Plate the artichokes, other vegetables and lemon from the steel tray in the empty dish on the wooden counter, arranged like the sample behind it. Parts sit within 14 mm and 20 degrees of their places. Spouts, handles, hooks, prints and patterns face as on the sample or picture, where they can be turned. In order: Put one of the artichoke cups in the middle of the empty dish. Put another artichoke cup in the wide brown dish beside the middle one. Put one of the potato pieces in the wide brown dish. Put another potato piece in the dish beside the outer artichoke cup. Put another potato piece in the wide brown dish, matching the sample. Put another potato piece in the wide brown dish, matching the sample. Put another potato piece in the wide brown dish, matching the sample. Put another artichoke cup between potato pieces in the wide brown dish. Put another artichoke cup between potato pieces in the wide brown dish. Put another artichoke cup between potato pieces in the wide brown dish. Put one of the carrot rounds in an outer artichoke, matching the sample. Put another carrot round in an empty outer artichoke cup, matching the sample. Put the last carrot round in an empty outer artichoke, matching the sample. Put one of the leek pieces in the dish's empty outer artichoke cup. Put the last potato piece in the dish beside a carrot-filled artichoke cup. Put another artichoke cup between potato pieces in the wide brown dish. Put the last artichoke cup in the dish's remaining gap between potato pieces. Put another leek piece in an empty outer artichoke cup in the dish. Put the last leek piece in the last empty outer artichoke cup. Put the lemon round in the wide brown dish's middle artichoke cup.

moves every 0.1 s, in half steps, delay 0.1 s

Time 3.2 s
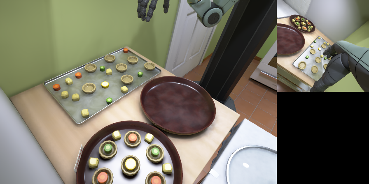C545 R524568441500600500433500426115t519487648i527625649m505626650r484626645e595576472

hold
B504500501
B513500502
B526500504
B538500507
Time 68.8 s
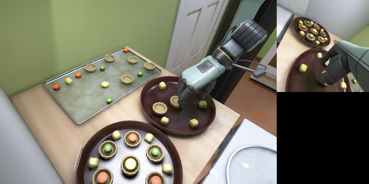C545 R550607353497600498405497468025t519525649i519587650m508552589r486548579e610607425

R445500584t500491499i500509499
R444500585i500505500
R445500587t500497500
R447500585
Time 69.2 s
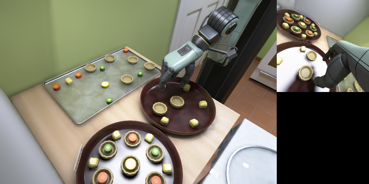C545 R538607372497600498405497468042t519514648i519599650m508553589r486548579e610608433

R447500585
R447500585
R445500587
R445500587
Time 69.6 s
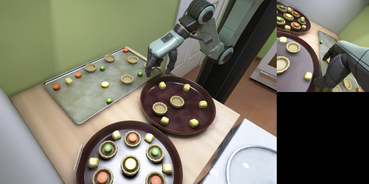C545 R526607391497600498405497468044t520512649i520599650m508553589r486548579e609608438

R447500585
R445502584
R445502587
R447504585
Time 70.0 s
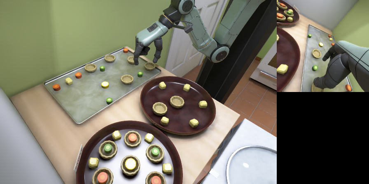C545 R513607411497600498405497468044t520512649i520599650m508553589r486548579e604608441

R452508574
R461512563502502501500
R473514545
R482516527
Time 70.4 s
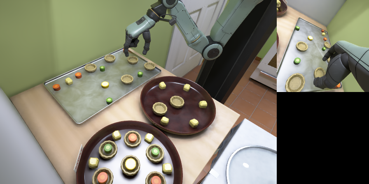C545 R503609428497600498405497468044t520512649i520599650m508553589r486548579e598607444

R491510511
R499504502
hold
hold
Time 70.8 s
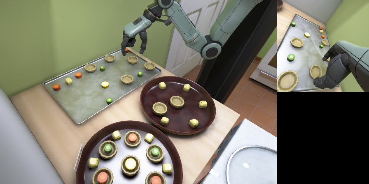C545 R500611431497600499405497469044t520512649i520599650m508553589r486548579e598607445

R502522501
R502542501
R502544501
R500534500t500503500i500499500
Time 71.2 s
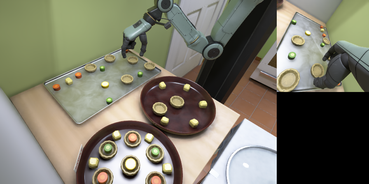C545 R501616431497600499405497469044t520512649i520599650m508553589r486548579e601607445

R500522500t500506500i500495500
R500512500
Rt500505500i500495500
R500502500t500504500i500495500
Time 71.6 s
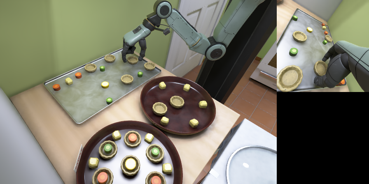C545 R501621431497600499405497469038t520517649i520595650m508553589r486548579e604608445

Rt500504500i500495500
Ri500494500
Rt500502500i500497500m500500499
Rt500504499i500495499m500500496r500500497
R501496498
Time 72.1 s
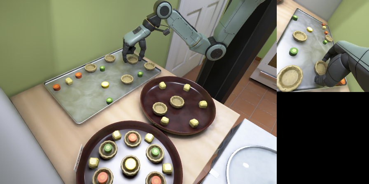C545 R501621431497600499405497469033t519520649i519591650m508553589r486548579e604608445

R501480498t501506499i501494499m500500496r500500496
R502460497m500500496r500500497
R513446487500496500500t500506500m500500496r500500497
R526444472500490500500m500500496r500501497
